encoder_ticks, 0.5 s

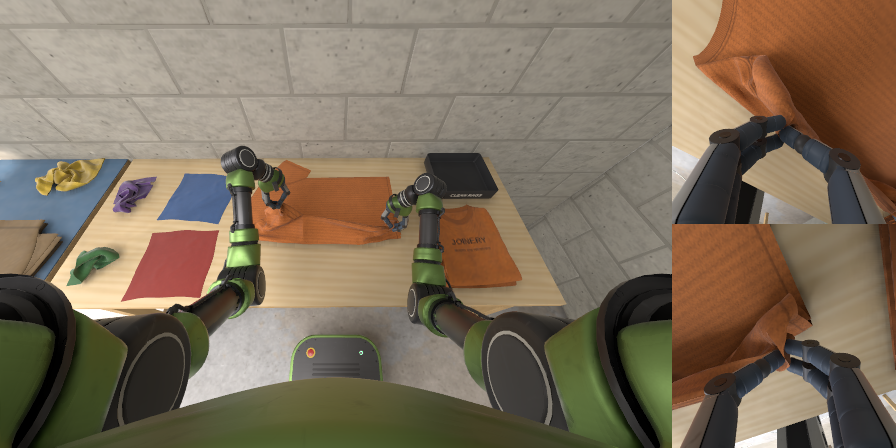R joints 8 17 91 39 -101 116, 561 -223 79, -13 0 -99, -37 -93 5, 0, tips 0 -7 142, 12 8 144, -12 8 145. L joints 6 24 94 35 -99 130, 613 215 160, -6 0 -100, 54 -84 -3, 0, tips 0 4 141, 12 -7 144, -12 -7 144. Torso joints 640. Base. Head 0 58. Camera 103 0 832, 53 0 -85, 0 -100 0
2140,2246,3078,2487,898,3367,0,0,-7,142,12,8,144,-12,8,145,2117,2327,3118,2450,916,3522,0,0,4,141,12,-7,144,-12,-7,144,640,0,0,2048,2048,2707

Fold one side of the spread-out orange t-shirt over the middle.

2133,2326,2926,2476,904,3368,0,0,9,133,12,-5,138,-12,-6,138,2110,2413,2901,2440,1007,3465,0,0,-11,133,12,6,138,-12,7,138,640,0,0,2048,2048,2707
